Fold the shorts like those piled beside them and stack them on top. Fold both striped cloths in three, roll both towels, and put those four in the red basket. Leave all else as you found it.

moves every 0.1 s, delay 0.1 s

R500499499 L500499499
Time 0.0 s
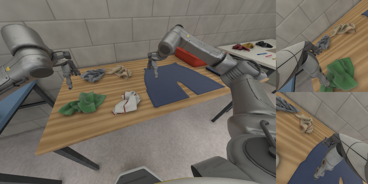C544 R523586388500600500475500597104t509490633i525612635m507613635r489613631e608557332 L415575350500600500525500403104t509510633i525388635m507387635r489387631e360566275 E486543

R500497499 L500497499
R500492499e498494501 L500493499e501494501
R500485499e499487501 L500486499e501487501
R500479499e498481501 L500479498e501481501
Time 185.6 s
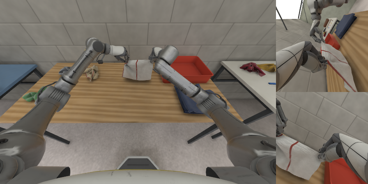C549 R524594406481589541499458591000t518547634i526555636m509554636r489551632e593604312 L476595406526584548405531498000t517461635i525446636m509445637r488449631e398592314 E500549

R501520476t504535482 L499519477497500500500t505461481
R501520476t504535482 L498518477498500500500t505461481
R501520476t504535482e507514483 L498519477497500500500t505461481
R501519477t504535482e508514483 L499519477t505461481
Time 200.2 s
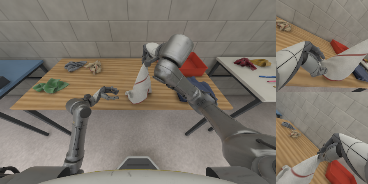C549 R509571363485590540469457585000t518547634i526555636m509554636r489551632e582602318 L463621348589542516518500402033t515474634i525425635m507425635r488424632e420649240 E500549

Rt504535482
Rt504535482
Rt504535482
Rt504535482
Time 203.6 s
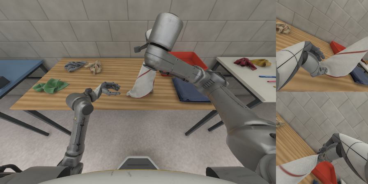C549 R516558371515588545484457589000t518547634i526555636m509554636r489551632e584578328 L467613351589542518520500402033t515474634i525425635m507425635r488424632e417647247 E500549

R509483509502510494500t504535482e518435502 L504489503
R509483509502510494500t504535482e512438499 L504489503501499500500e502496505
R508486508501509494500t504535482e507442497 L506490503e503500511
R509489507499510494500t504535482m497488494e502445495 L509491503500499499500e502502513
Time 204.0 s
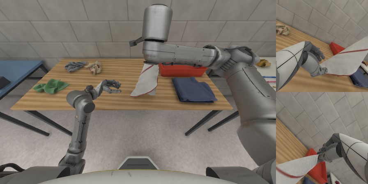C549 R521552375530584545493455589000t518547634i526555636m509553635r489551632e591551330 L468609353589542519521500402033t515474634i525425635m507425635r488424632e419647251 E500549

R509490507497511495500t504535482e497450494 L512492504500499499500e500500513
R509490506497511495500t504535482e494454494 L513492504500499499500e499497511
R509490506497510495500t504535482e492459494 L512493504500499499500e503498510
R509491506497510495500t504535482e490463494 L512493504501499499500e508499510
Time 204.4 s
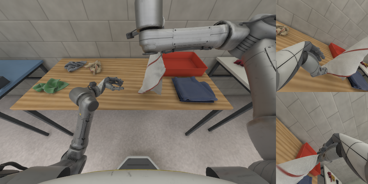C549 R525548378543583536503459591000t518547634i526555636m509553636r489551632e591529327 L473606355589541520522500403033t515474634i525425635m507425635r488424632e419646256 E500549

R509491506497511495500t504535482e487467494 L513492504501499499500e508500510
R509491507497511495500t504535482e485470494 L513492504500499499500e504498511
R509491507497511495500t504535482e484472494 L512492504500499499500e501497511
R509491507497510495500t504535482e483475494 L512492504501499499500e500497511
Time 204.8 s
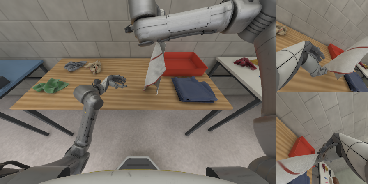C549 R529545381554581525514462592000t518547634i526555636m509553636r489551632e586515325 L478603357589540522524500403033t515474634i525425635m507425635r488424632e421646260 E500549

R509491506498510494500t504535482e482477495 L512492503501499499500e500497511
R509492507498511494500t504535482e481479495 L513493503500499499500e500497511
R509492507498511495500t504535482e480481496 L512493504500499499500e500497512
R509492507497510495500t504535482e480484496 L512493504500499499500e500497512
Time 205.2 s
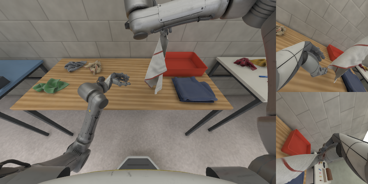C549 R533541384563577512526464590000t518547634i526555636m509553636r489551632e579504322 L483600359589539523525500403033t515474634i525425635m507425635r488424632e421645264 E500549

R507493504498507496500t504535482e485490498 L509494502500499499500e500497508
R503496501t504535482e492496500 Le500499504
Rt504535482
R501499498t504535482
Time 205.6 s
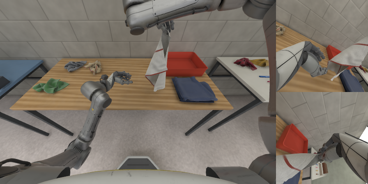C549 R536539386567574505531465588000t518547634i526555636m509553636r489551632e574499320 L486598360589538524526500404033t515474634i525425635m507425635r488424632e422643267 E500549

Rt504535482
Rt504535482
R500499499500501500500t504535482
Rt504535482
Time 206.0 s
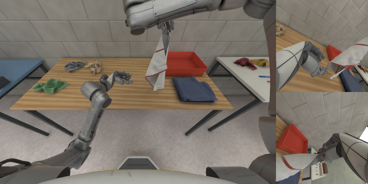C549 R536539386567574506531465588000t518547634i526555636m509553636r489551632e574499320 L486598360589538524526500404033t515474634i525425635m507425635r488424632e421644267 E500549

Rt504535482
Rt504535482
Rt504535482
Rt504535482
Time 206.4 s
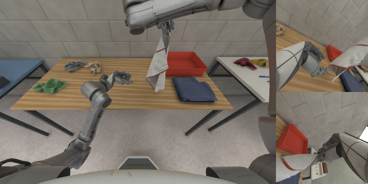C549 R536539386567574505532465588000t518547634i526555636m509553636r489551632e573499321 L486598360589538524526500403033t515474634i525425635m507425635r488424632e421644267 E500549

Rt504535482
Rt504535482
Rt504535482
Rt504535482
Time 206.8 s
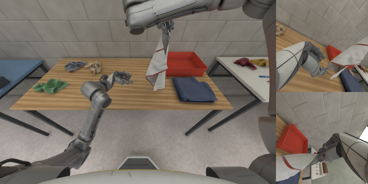C549 R536539386567574505532465588000t518547634i526555636m509553636r489551632e573499321 L486598360589538524526500404033t515474634i525425635m507425635r488424632e421644267 E500549

Rt504535482
Rt504535482
Rt504535482
Rt504535482
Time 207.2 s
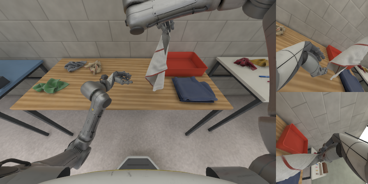C549 R536539386567574505532465588000t518547634i526555636m509553636r489551632e573499321 L486598360589538524526500403033t515474634i525425635m507425635r488424632e421644267 E500549

Rt504535482
Rt504535482
Rt504535482
Rt504535482
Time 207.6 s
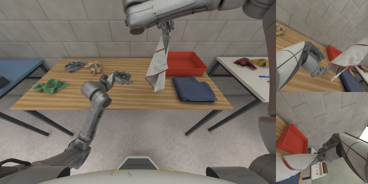C549 R536539386567574505532465588000t518547634i526555636m509553636r489551632e573499321 L486598360589538524526500403033t515474634i525425635m507425635r488424632e421644267 E500549

Rt504535482
Rt504535482
Rt504535482
Rt504535482
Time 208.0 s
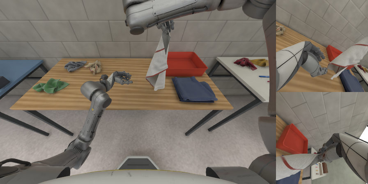C549 R536539386567574505532465588000t518547634i526555636m509553636r489551632e573499321 L486598360589538524526500403033t515474634i525425635m507425635r488424632e421644267 E500549

Rt504535482
Rt504535482
Rt504535482
Rt504535482
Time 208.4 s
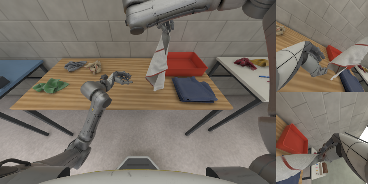C549 R536539386567574505532465588000t518547634i526555636m509553636r489551632e573499321 L486598360589538524526500403033t515474634i525425635m507425635r488424632e421644267 E500549

Rt504535482
Rt504535482
Rt504535482
R501499498500499500500t504535482
R500499497501494501500t504535482e506494495 L499499500500501500500
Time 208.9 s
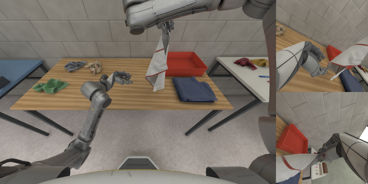C549 R536539386567574505532465588000t518547634i526555636m509553636r489551632e573499321 L486598360589538524526500403033t515474634i525425635m507425635r488424632e421644267 E500549

R500499496502489502500t504535482e512486489 L498499500500502500500
R500498495502487503500t504535482e515483485 L498499499501503500500
R500498495502486503500t504535482e516484485 L498499498501503500500
R500499495501486503500t504535482e519491488 L497499499500503500500
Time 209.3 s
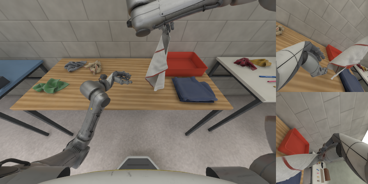C549 R535539385564575515521464591000t518547634i526555636m509553636r489551632e578494316 L485598360590537522524500403033t515474634i525425635m507425635r488424632e419643267 E500549

R500499496501486503500t504535482e522498491 L497499500
R501500496501486503500t504535482e524503492 L497500500500502500500
R501499496502486503500t504535482 L498499500500503500500
R501499495502486503500t504535481 L498499499500503500500
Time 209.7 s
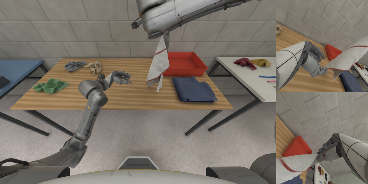C549 R535539385557577528504463593000t518547635i526555636m509553636r489551632e587492312 L484598360591537519520500402033t515474634i525425635m507425635r488424632e416642268 E500549

R500499495502486503500t504535481e527511495 L497499499500503500500
R500499496502486503500t504535481e528513495 L497499499500503500500
R501500496501486503500t504535481 L497499500
R501499496501485503500t504535481 L498499500500502500500
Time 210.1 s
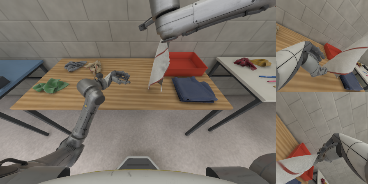C549 R534539384547578541487460591000t518546635i526555636m509553636r489551632e597495309 L483598360592537515516500401033t515474634i525425635m507425635r488424632e412641269 E500549

R501499496502485502500t504535481 L498499499500503500500
R500499496502486502500t504535481 L497499499501503500500
R500500497502486503500t504535481 L497499499501503500500
R500499497501486503500t504535481 L497499500500503500500
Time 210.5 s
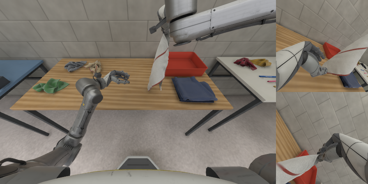C549 R534539383535578551470458585000t518546635i526555636m509553636r489551632e608499305 L482598360592537511512500401033t515474634i525425635m507425635r488424632e409639269 E500549

R501499497501485503500t504535481 L497499500
R500499495501485503500t504535481 L497499500500502500500
R499499494500485502500t504535481e520508486 L498499500500503500500
R498499493499485502500t504535481 L498498500500503500500
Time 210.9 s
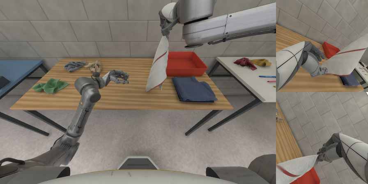C549 R533539383521578558455455577000t518546635i526554636m509554636r489551632e617504300 L481598361592537508509500400033t515474634i525425635m507425635r488424632e406638270 E500549

R497499493499485502500t504535481 L497499501500503500500
R498499493500485502500t504535481 L497499501500503500500
R498499494500485502500t504535481 L498498501
R498499494499484502500t504535481 L498498500500502500500
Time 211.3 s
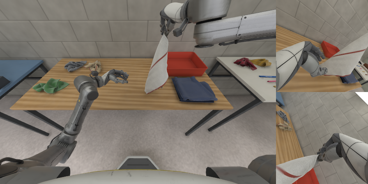C549 R532539380507579561441454566000t518546634i526554636m509554636r489551632e624507294 L480598361593537504504500400033t515474634i525425635m507425635r488424632e403636271 E500549

R498499494499484502500t504535481 L498498501500503500500
R498499494499485502500t504535481 L497498501500503500500
R497500494499485501500t504535481 L497498501500503500500
R497499494499485501500t504535481 L497499500500503500500
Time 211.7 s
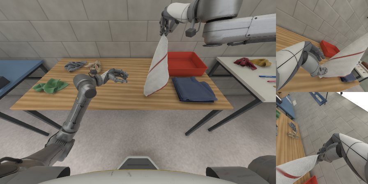C549 R530539378491580560429453552000t518546634i526554636m509554636r489551632e629509290 L479597362593537501501500400033t515474634i525425635m507425635r488424632e401635273 E500549

R497499494499485502500t504535481 L498499500
R498499494499485502500t504535481e499489492 L498499500500502500500
R497499494499484501500t504535481e494479491 L498498501500503500500
R496499493499484501500t504535481e485466491 L497498501501503500500
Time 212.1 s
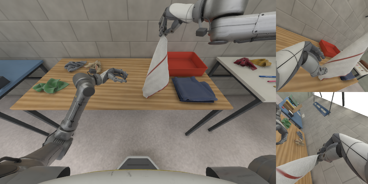C549 R529539376478580556420452537000t518546634i526554636m509554636r489551632e630508286 L478597362593537497497500400033t515474634i525425635m507425635r488424632e399633274 E500549

R495499494500485502500t504535481e475453490 L496498501501503500500
R496498495500486502500t504535481e468451493 L497499501500502500500
R497498495500486501500t504535481e470464499 L498498501500502500500
R498500493498485500500t504535481e477479506 L499499501500503500500
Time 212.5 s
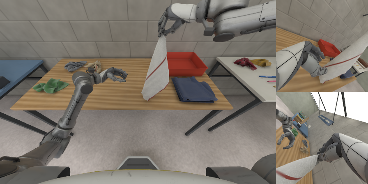C549 R527539374464579549415450518000t518546635i526554636m509554636r489551632e623492282 L477597363592537494493500400033t515474634i525425635m507425635r488424632e397631275 E500549

R498501493496485500500t504535481e482490511 L499499501500503500500
R497501493496485499500t504535481e486496515 L499499501500503500500
R496501492496485499500t504535481e489502517 L499498501500503500500
R495500492496485500500t504535481e491506518 L499497501500503500500
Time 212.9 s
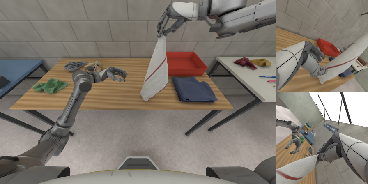C549 R525539371455581538413450502000t518546634i526554636m509554636r489551632e616486284 L477597364592537490489500401033t515474634i525425635m507425635r488424632e395629277 E500549

R496500492496485500500t504535481e492509519 L499498501500503500500
R496500493496485500500t504535481e493510521 L499498501500503500500
R496499493497485500500t504535481e493511521 L499499501500503500500
R496499493497485500500t504535481e492513522 L499499500500503500500
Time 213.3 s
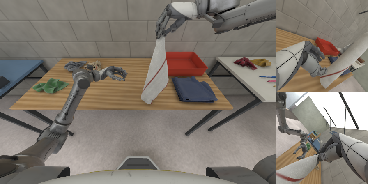C549 R524539368449583524414451486000t518547634i526554636m509554636r489551632e613489290 L476596364592537486484500401033t515474634i525425635m507425635r488424632e394627279 E500549

R495500493497485500500t504535481e492515522 L499498500500503500500
R495499493496485500500t504535481e491515523 L499497501501503500500
R495499493496485500500t504535481e490516523 L499498501500503500500
R495499493497485500500t504535481e489516523 L499499501500503500500
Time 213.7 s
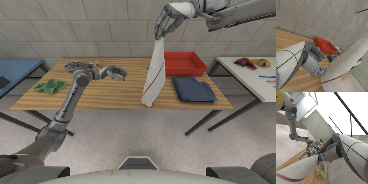C549 R522539365445583509419450471000t518547634i526554636m509554636r489551632e611494297 L476596365591537482480500402033t515474634i525425635m507425635r488424632e393626281 E500549

R495500493497486500500t504535481e488516523 L499499501500503500500
R495499493497486500500t504535481e485513522 L499498501500503500500
R496499493497486500500t504535481 L500498500500503500500
R497499495498491500500t504535481
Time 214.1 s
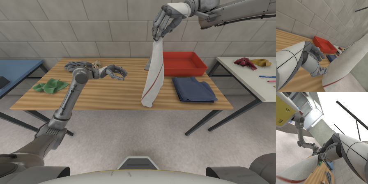C549 R520539362445584494426449457000t518547634i526554636m509554636r489551632e607499305 L476596365590537478476500403033t515474634i525425635m507425635r488424632e392624282 E500549

Rt504535481 L500499499
Rt504535481
R501499498500499500500t504535481
Rt504535481
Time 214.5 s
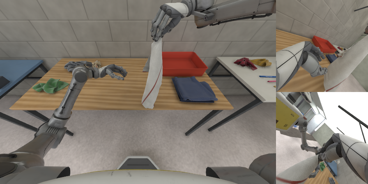C549 R519539361446583488429448452000t518547634i526554636m509554636r489551632e605500307 L476595365590537476474500403033t515474634i525425635m507425635r488424632e392623283 E500549

Rt504535481
Rt504535481
Rt504535481
Rt504535481
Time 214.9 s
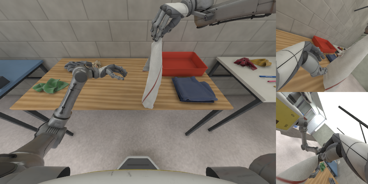C549 R519539361446583488430448452000t518547634i526554636m509554636r489551632e604500308 L476596365590537476474500403033t515474634i525425635m507425635r488424632e392623283 E500549

Rt504535481
Rt504535481
Rt504535481
Rt504535481
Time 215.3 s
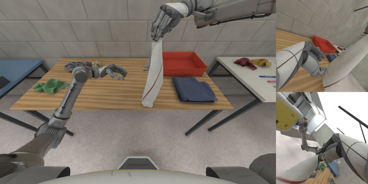C549 R519539361446583488430448452000t518547634i526554636m509554636r489551632e604500308 L476595365590537476474500403033t515474634i525425635m507425635r488424632e392623283 E500549

Rt504535481
Rt504535481
Rt504535481
Rt504535481
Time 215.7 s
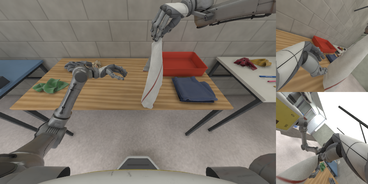C549 R519539361446583488430448452000t518547634i526554636m509554636r489551632e604500308 L476595365590537476474500403033t515474634i525425635m507425635r488424632e392623283 E500549

Rt504535481
Rt504535481
Rt504535481
Rt504535481
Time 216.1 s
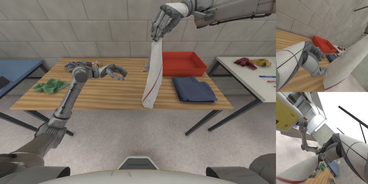C549 R519539361446583488430448452000t518547634i526554636m509554636r489551632e604500308 L476595365590537476474500403033t515474634i525425635m507425635r488424632e392623283 E500549

Rt504535481
Rt504535481
Rt504535481
Rt504535481
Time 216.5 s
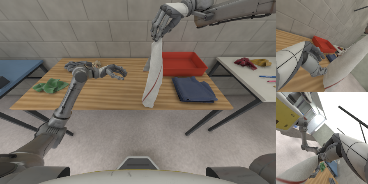C549 R519539361446583488430448452000t518547634i526554636m509554636r489551632e604500308 L476595365590537476474500403033t515474634i525425635m507425635r488424632e392623283 E500549

Rt504535481
Rt504535481
Rt504535481
Rt504535481
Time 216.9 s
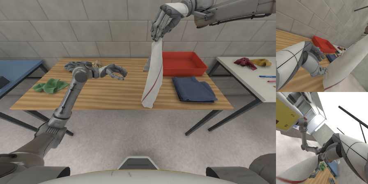C549 R519539361446583488430448452000t518547634i526554636m509554636r489551632e604500308 L476595365590537476474500403033t515474634i525425635m507425635r488424632e392623283 E500549

Rt504535481
Rt504535481
Rt504535481
Rt504535481
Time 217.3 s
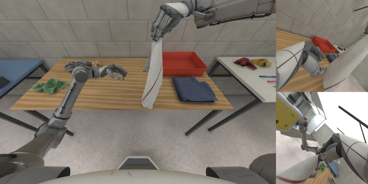C549 R519539361446583488430448452000t518547634i526554636m509554636r489551632e604500308 L476595365590537476474500403033t515474634i525425635m507425635r488424632e392623283 E500549

Rt504535481
Rt504535481
Rt504535481
Rt504535481
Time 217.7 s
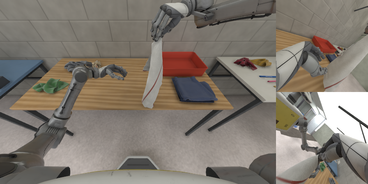C549 R519539361446583488430448452000t518547634i526554636m509554636r489551632e604500308 L476595365590537476474500403033t515474634i525425635m507425635r488424632e392623283 E500549

Rt504535481
Rt504535481
Rt504535481
Rt504535481
